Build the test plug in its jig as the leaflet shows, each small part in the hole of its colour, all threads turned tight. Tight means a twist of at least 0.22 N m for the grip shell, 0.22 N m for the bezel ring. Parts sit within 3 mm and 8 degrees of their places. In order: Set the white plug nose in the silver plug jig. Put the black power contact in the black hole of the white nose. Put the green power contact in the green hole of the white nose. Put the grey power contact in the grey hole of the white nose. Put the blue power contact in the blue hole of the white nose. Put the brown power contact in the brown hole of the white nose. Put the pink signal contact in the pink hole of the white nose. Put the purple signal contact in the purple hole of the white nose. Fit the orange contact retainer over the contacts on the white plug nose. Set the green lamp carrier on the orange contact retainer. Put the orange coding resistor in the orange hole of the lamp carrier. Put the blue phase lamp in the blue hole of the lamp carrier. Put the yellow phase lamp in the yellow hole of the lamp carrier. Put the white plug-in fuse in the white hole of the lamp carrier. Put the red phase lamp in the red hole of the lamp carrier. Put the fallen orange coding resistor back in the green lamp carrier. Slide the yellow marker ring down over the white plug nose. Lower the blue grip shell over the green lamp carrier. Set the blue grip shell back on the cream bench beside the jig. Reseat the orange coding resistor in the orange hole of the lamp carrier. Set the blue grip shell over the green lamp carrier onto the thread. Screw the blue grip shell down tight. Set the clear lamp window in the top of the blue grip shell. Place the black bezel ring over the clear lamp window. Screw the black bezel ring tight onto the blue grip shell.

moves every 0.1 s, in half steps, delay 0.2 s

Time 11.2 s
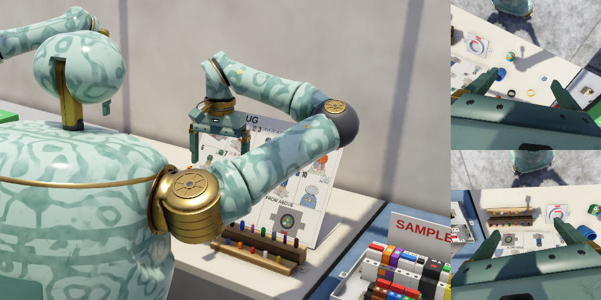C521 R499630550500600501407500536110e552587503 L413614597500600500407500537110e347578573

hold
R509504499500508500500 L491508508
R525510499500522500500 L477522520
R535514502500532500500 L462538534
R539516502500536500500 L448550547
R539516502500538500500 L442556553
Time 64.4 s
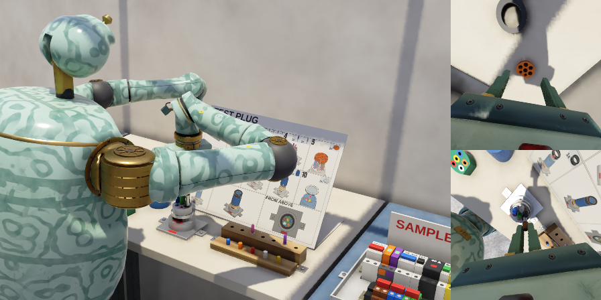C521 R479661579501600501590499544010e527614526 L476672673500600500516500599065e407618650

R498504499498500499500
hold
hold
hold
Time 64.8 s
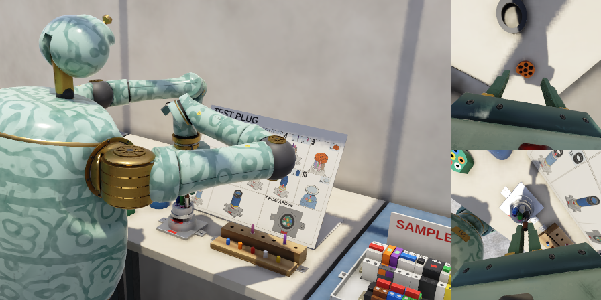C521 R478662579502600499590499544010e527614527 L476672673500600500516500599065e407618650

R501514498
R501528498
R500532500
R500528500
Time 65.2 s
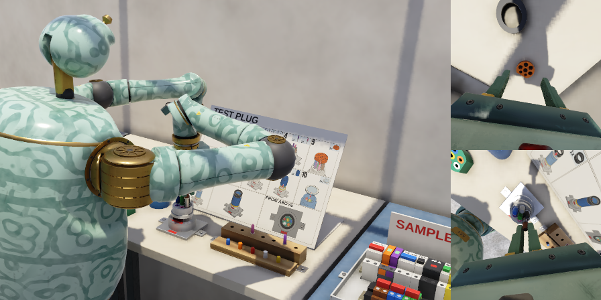C521 R479665579502600499590499544010e527616527 L476672673500600500516500599065e407618650

R498516499
R498504499502500501510
R498504499500500500508
hold
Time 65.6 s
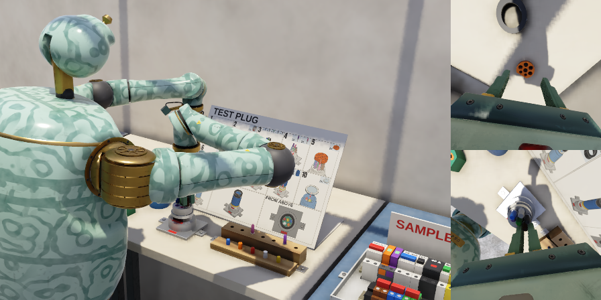C521 R479669579502600500590498544010e527618526 L476672673500600500516500599065e407618650

hold
hold
hold
hold
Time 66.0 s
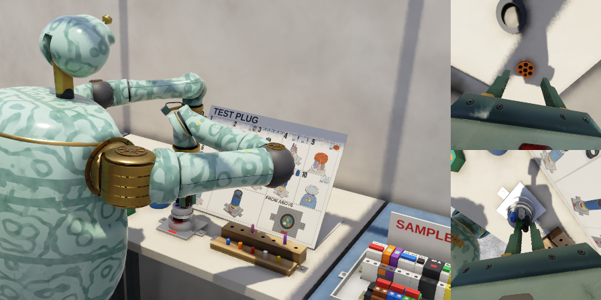C521 R478670579502600499590499544018e527619527 L476672673500600500516500599065e407618650

R501476498
R503456497500502500500
R516456490500512500500
R531470480500524500500
R544486478502532501500
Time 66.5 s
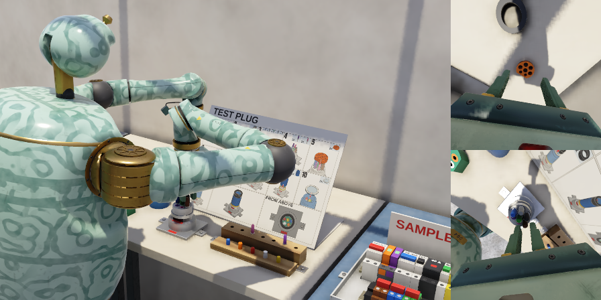C521 R479664579502600499590499543018e528614525 L476672673500600500516500599065e407618650

R549502475502536501500
R550508473500538500500
R548510473500536500500e513518452
R547510475500536500500
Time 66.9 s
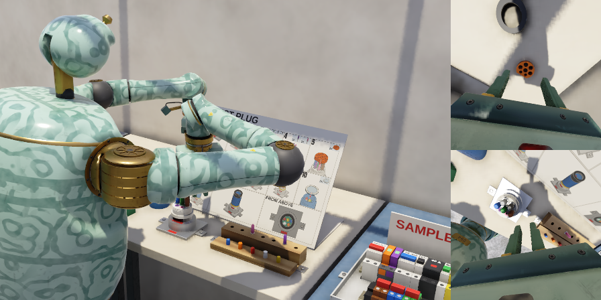C521 R489662574501600500598499518018e532615514 L476672673500600500516500599065e407618650

R547508475501538498500
R548508473501538498500
R548508473500536500500
R549508475500536500500
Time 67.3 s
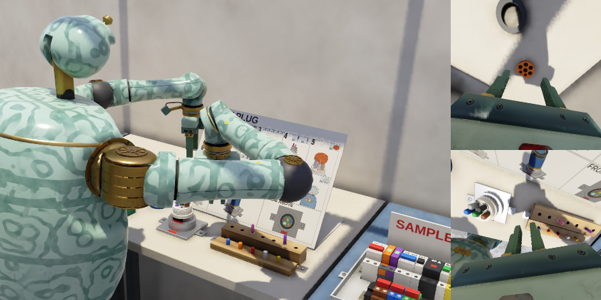C521 R500664568501600500599499490018e534618503 L476672673500600500516500599065e407618650

R549510475500536500500
R547508475500536500500
R546510474500536500500
R540522479500530500500
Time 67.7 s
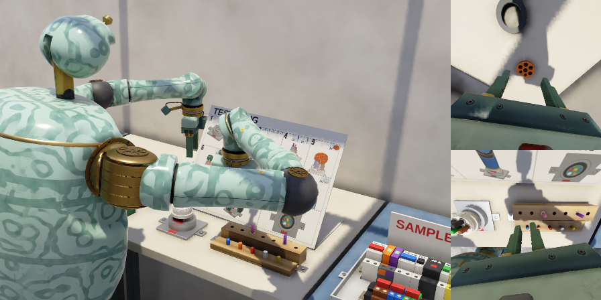C521 R512666562501600500593499462018e535620493 L476672673500600500516500599065e407618650

R527534485501520498500
R512544493501510498500
R503546497
R500528500500500500500
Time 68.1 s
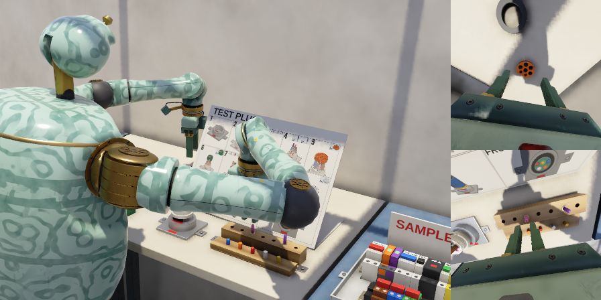C521 R520672558501600500583499445018e534624488 L476672673500600500516500599065e407618650

hold
hold
hold
hold
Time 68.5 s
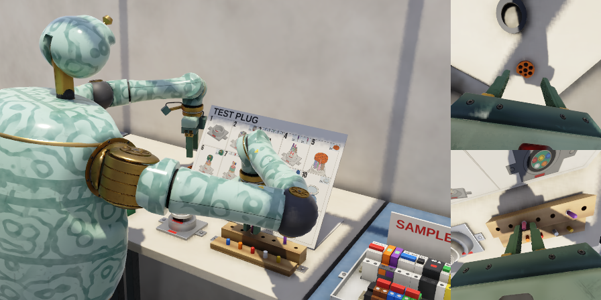C521 R520677558501600500583499444018e534626487 L476672673500600500516500599065e407618650

R498498501
R497498503500500500489
hold
hold
R498500499500500500497
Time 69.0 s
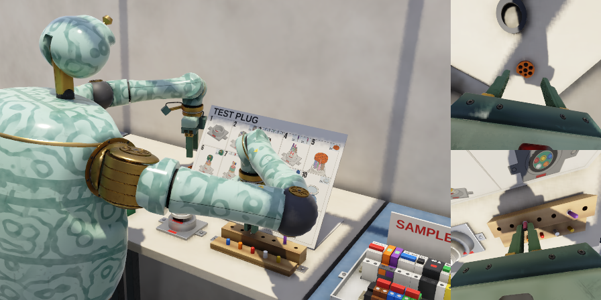C521 R519677559501600500583499444007e534626488 L476672673500600500516500599065e407618650

R498496499
R498472499
R500444500
R500426500
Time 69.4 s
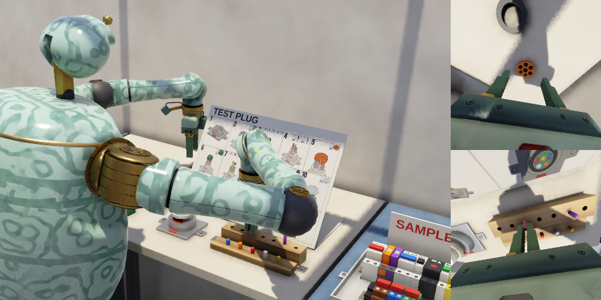C521 R519675559501600500583499444007e534625488 L476672673500600500516500599065e407618650

R496422499
R479434506
R457452516
R435468526
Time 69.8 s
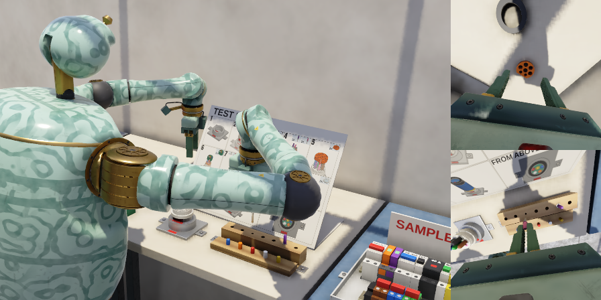C521 R518659560501600500583500444007e535617490 L476672673500600500516500599065e407618650

R419480532500500500500
R412484536
R412484536e487508584
R412484536
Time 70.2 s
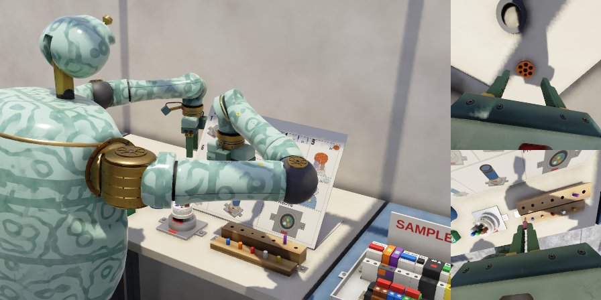C521 R501654567501600500583499444007e534615505 L476672673500600500516500599065e407618650

R412486536
R417486533
R429490528
R448506520502500501500
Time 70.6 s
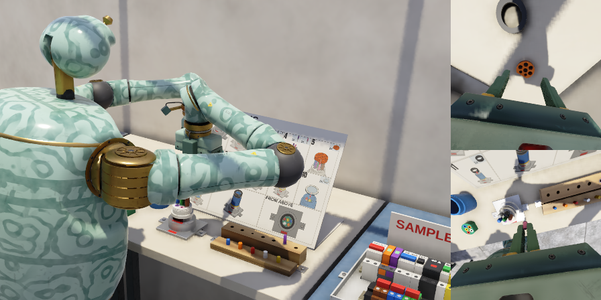C521 R482651574501600500583499444007e529615523 L476672674500600500516500599065e407618650

R471524512
R488534505
R496536501500500500500
R498532499
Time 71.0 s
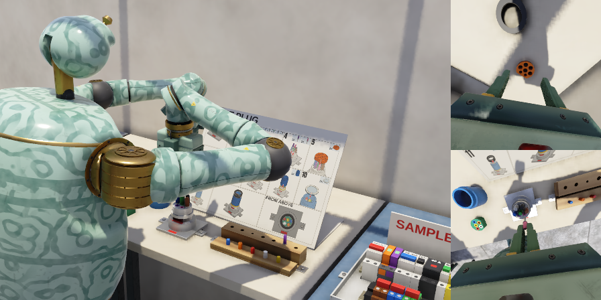C521 R474655578501600501583500444007e525618530 L476672673500600500516500599065e407618650

R501526498
R501516498
hold
hold
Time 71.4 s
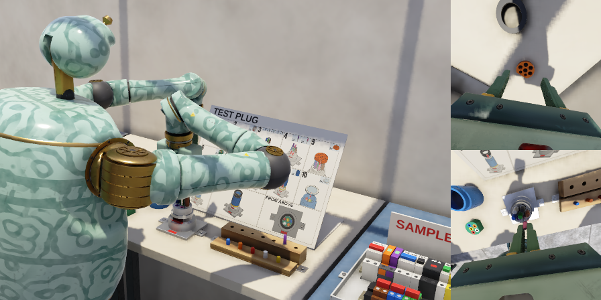C521 R474661577501600501583500444007e525622529 L476672673500600500516500599065e407618650

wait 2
R498502499
R498506499
R498508499
R500506500
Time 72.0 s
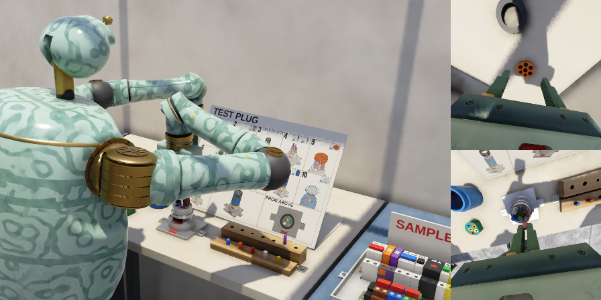C521 R474661578501600501583500444007e525622529 L476672673500600500516500599065e407618650

R500504500
hold
hold
hold
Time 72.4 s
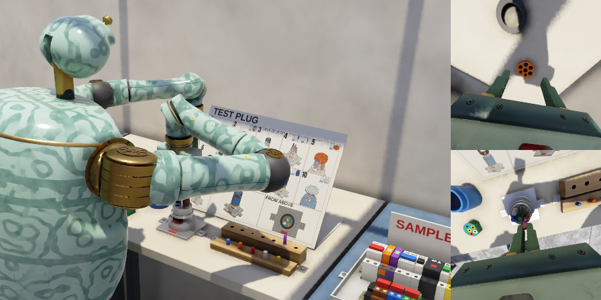C521 R474663578501600501583500444007e525623529 L476672673500600500516500599065e407618650

R498512499
R498526499
R500532500
R500528500
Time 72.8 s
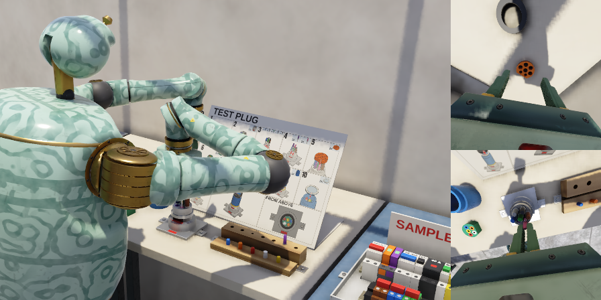C521 R474666578501600501583500444007e525625529 L476672673500600500516500599065e407618650

R500516500
R501504498500500500509
hold
hold
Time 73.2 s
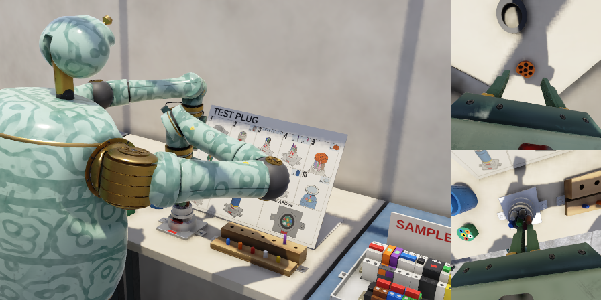C521 R474669578501600501583500444015e525627528 L476672673500600500516500599065e407618650

hold
R498498499
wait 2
R500476500
R506456495500500500504
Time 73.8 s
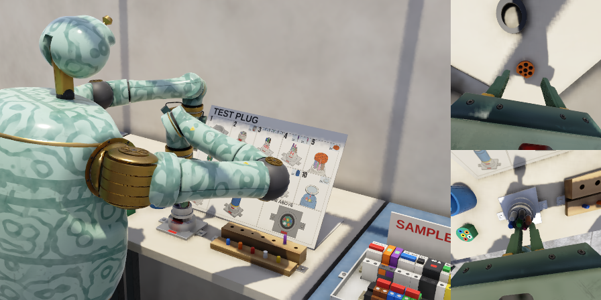C521 R474670578501600501583500444016e525628528 L476672673500600500516500599065e407618650

R530456484
R561470471
R583488461
R591504455
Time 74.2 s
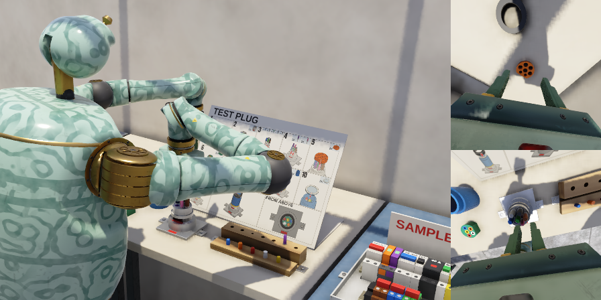C521 R479662576501600501583500444020e529621522 L476672674500600500516500599065e407618650

R593510455
R595510456500500500500
R595510456
R593510455
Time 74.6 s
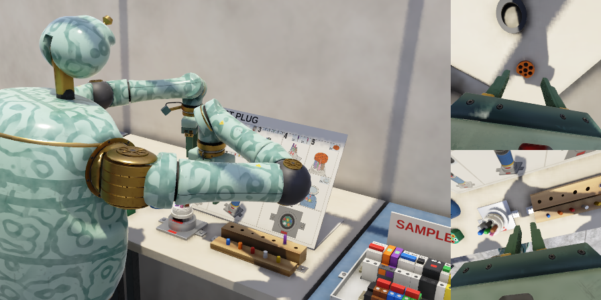C521 R499663566501600501583500444020e535620501 L476672673500600500516500599065e407618650

R593510455
R595510456
R593510457
R587512462
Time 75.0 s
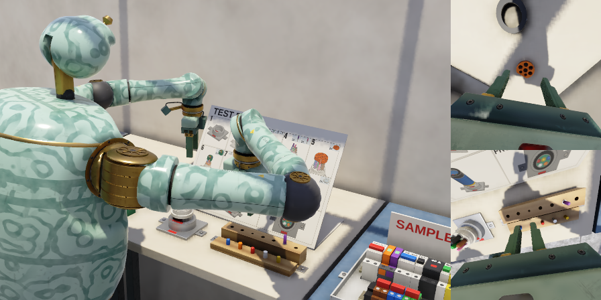C521 R521665556500600501583500444020e535618483 L476672673500600500516500599065e407618650

R565522472
R537532482
R515536492
R502532499
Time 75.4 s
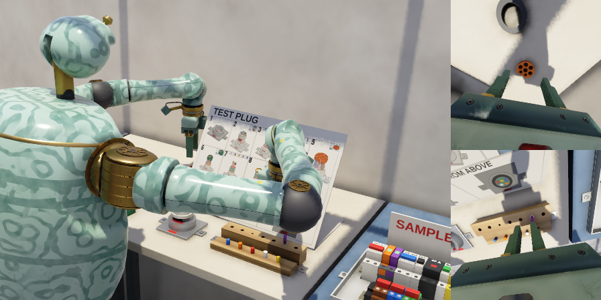C521 R538670549501600501583500444020e533618476 L476672673500600500516500599065e407618650

R500518500500500500500
hold
hold
hold
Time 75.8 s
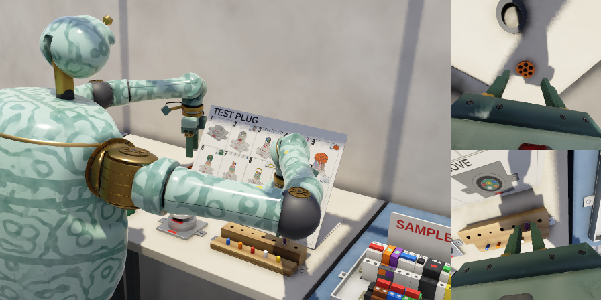C521 R539675548501600500583500444020e533620476 L476672673500600500516500599065e407618650

hold
R499498498
R499498498500500500487
R499500498
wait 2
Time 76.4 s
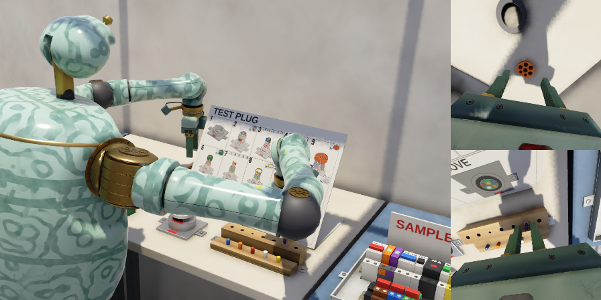C521 R539675548501600500583500444007e533620475 L476672673500600500516500599065e407618650

R498496499
R498484499500500500497
R498468499
R499456498
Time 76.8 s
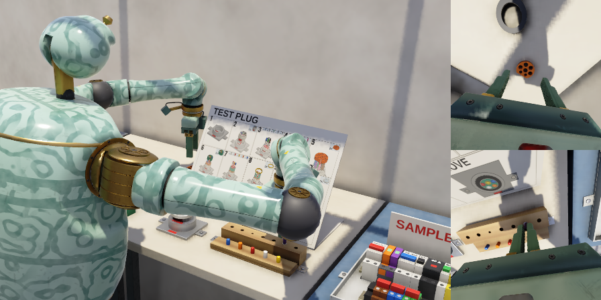C521 R539675548501600500583500444006e533620475 L476672673500600500516500599065e407618650

R496448501
R478450510
R456454520
R432464531
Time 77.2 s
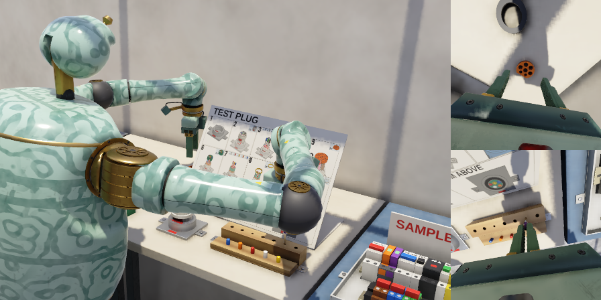C521 R539665548501600501583500444006e534616476 L476672673500600500516500599065e407618650

R414474541
R411480544
R409482545
R409482543500500500500e501506580
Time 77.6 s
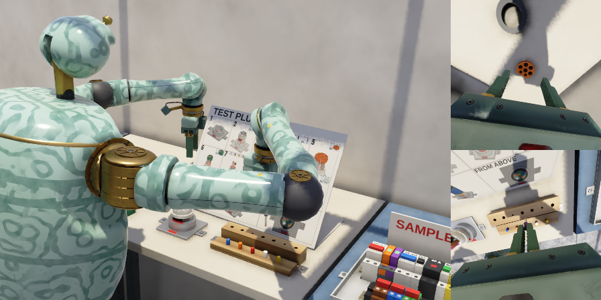C521 R523658556501600501583500444006e535614487 L476672673500600500516500599065e407618650

R407480545
R409482543
R409480545
R409480543
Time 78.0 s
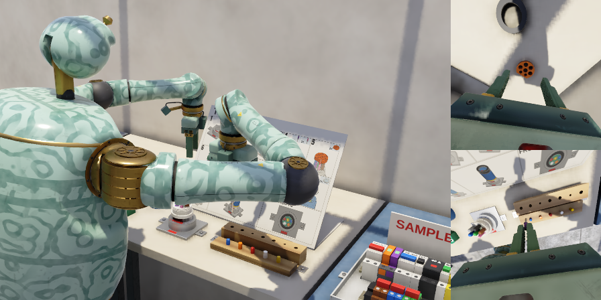C521 R502653566501600501583499444006e534614506 L476672673500600500516500599065e407618650

R411482544
R414482543
R421486539
R444502527
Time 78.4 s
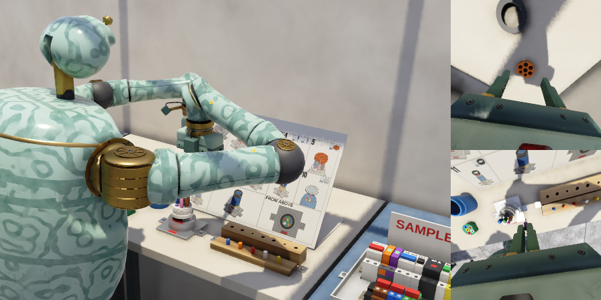C521 R482650576501600501583499444006e528612526 L476672673500600500516500599065e407618650

R469522513e484524526
R488534505e491532510
R498536501e498530499
R498534499
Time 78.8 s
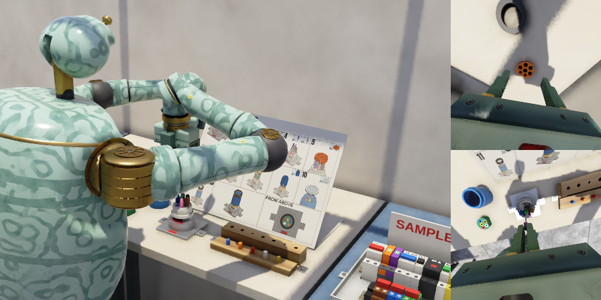C521 R471652581501600500583500444006e523616534 L476672673500600500516500599065e407618650

R500528500
R501514498
hold
hold
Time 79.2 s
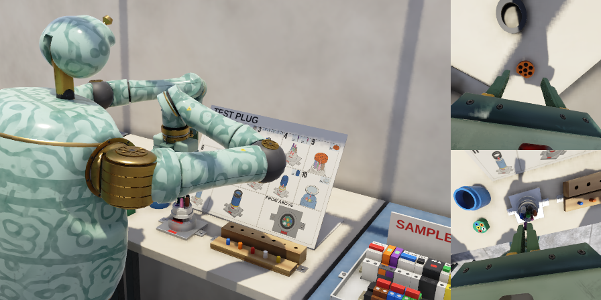C521 R471659581500600501583500444006e523620533 L476672673500600500516500599065e407618650

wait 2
R500502500
R498504499
R498506499
R498508499
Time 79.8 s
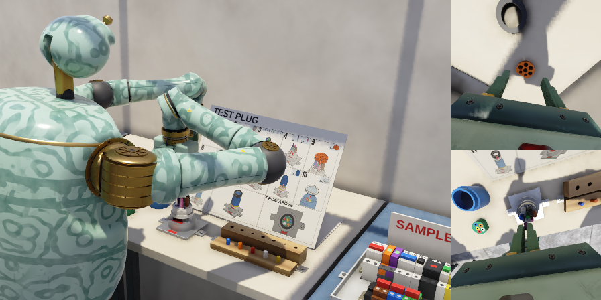C521 R471659581500600501583500444006e523621533 L476672673500600500516500599065e407618650

hold
R501500498
hold
hold
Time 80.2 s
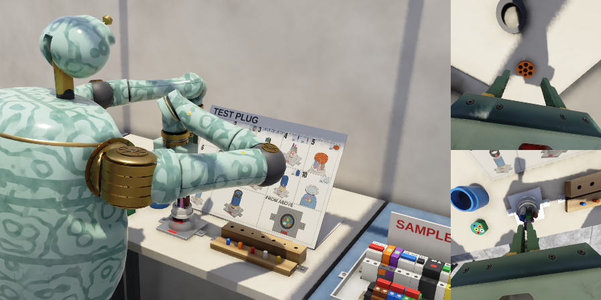C521 R471661581500600501583500444006e523621533 L476672673500600500516500599065e407618650

R500508500
R498518499
R498522499
R500520500
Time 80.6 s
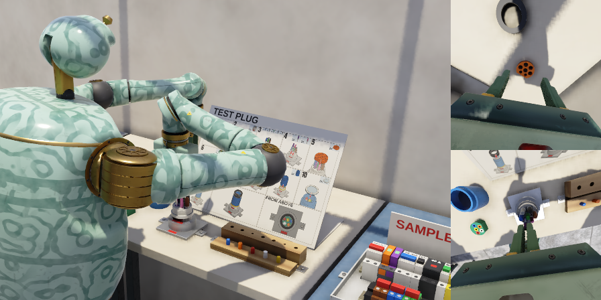C521 R471662581500600501583500444006e523623533 L476672673500600500516500599065e407618650

R500512500
R498502499501500498509
hold
R501500498500500500500
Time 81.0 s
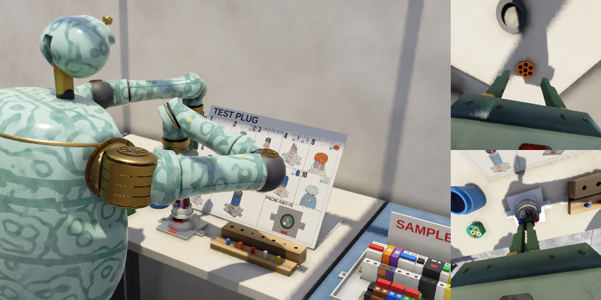C521 R471665581501600501583500444006e523624533 L476672673500600500516500599065e407618650

hold
hold
R498500499
hold
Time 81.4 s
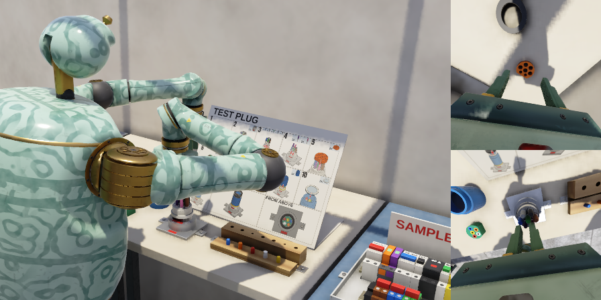C521 R471665581501600501583500444015e523624533 L476672673500600500516500599065e407618650

hold
R500492500 L498510499500502500511
R503482497 L496524501500504500500
R517468480 L496532501
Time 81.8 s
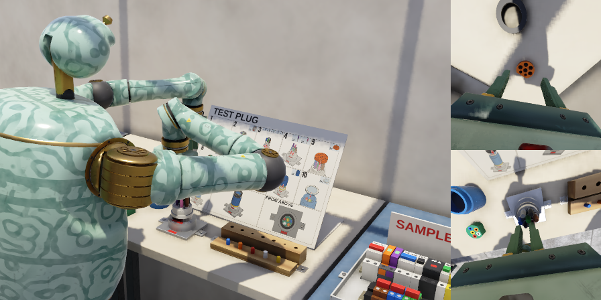C521 R471665581501600501583500444015e523624533 L476672673500600500516500599065e407619650

R533458460 L496532499500502500500
R552466441 L499530498
R564484428 L501524498
R568490422e535498394 L499514498
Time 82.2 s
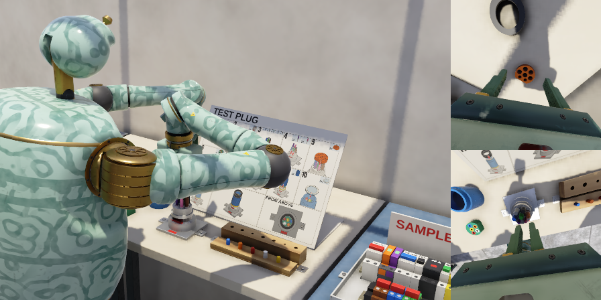C521 R477658575501600501583500444015e529619523 L476679674500600500518500598076e407623650

R568492422
R568492422
R568494421498500501500 L500498500
R568494421
